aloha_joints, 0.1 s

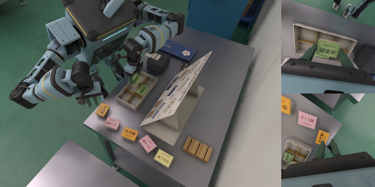R joints 94 66 -42 125 -86 115 -96, 407 -338 966, 2 0 -100, -49 -87 -1, 20. L joints 129 3 -88 98 98 -92 -68, 407 -67 943, 1 1 -100, -29 96 1, 71. Torso joints 358. Base. Camera 915 -496 1677, -44 41 -80, 68 73 0
[2.254, 0.050, -1.536, 1.704, 1.718, -1.607, -1.188, 0.65, 1.640, 1.150, -0.727, 2.174, -1.508, 2.004, -1.673, 0.19, 0.358, 0.000, 0.000, 0.000]

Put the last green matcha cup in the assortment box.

[2.244, 0.007, -1.539, 1.671, 1.705, -1.604, -1.212, 0.59, 1.640, 1.150, -0.727, 2.174, -1.508, 2.004, -1.672, 0.19, 0.358, 0.000, 0.000, 0.000]
